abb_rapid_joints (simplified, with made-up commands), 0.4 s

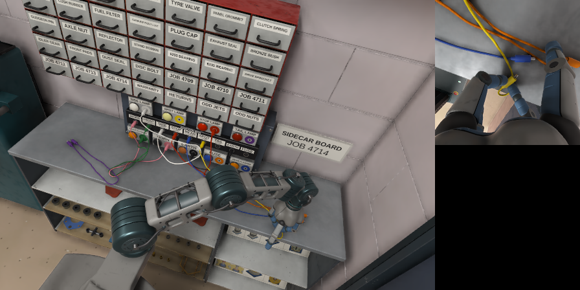R joints -1 55 60 52 0 68 52, 532 -427 720, 1 -1 -100, -28 -96 0, 7, tips 0 -12 157, 102 0 154, 0 13 157, -97 0 156. Torso joints 441. Base. Camera -83 -232 1644, 70 12 -70, 30 -94 14
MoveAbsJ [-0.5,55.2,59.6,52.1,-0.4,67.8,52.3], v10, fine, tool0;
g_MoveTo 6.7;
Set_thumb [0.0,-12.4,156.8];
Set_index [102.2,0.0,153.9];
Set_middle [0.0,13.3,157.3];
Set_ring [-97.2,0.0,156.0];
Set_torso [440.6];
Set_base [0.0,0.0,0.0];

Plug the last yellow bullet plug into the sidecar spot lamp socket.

MoveAbsJ [-0.5,55.3,59.6,52.2,-0.3,67.6,52.0], v10, fine, tool0;
g_MoveTo 0.0;
Set_thumb [0.0,-0.8,150.6];
Set_index [99.5,0.0,155.5];
Set_middle [0.0,-5.4,146.9];
Set_ring [-96.8,0.0,156.1];
